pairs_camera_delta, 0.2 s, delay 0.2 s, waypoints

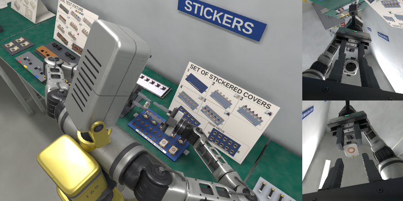R 7 37 887, -83 -54 12, -54 84 4, 39. L -19 19 923, 76 49 -42, 53 -85 -4, 29. Base. Camera 899, 0 -65 -76

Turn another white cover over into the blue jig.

R: position x=-15 y=-10 z=+7 rotation rx=-1.0 ry=+1.1 rz=-0.3 | L: position x=+0 y=+0 z=+0 rotation rx=+0.1 ry=-0.1 rz=+0.2 grip=-2 | base forward=+0 left=+0 turn_left=+0.0
